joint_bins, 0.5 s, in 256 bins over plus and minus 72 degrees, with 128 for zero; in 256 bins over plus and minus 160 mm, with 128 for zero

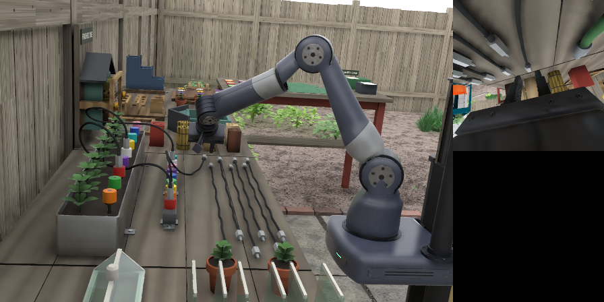R joints 19 40 78 -52 60 -79, 520 -321 47, -4 -70 -71, 100 -6 0, 29. Torso joints 388. Base. Camera 626 1259 472, -11 -96 -26, -99 9 7

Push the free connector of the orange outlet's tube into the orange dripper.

132 136 124 126 126 132 68 128 128 128 128
